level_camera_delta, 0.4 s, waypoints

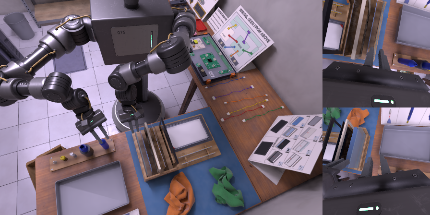R -195 733 225, 42 76 -49, -76 0 -65, 22. L -65 795 292, 17 85 -50, -95 0 -32, 15. Base. Camera 977, 7 88 47, 100 -8 0

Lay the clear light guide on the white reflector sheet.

R500500500 L511552468500500500500 B500500500
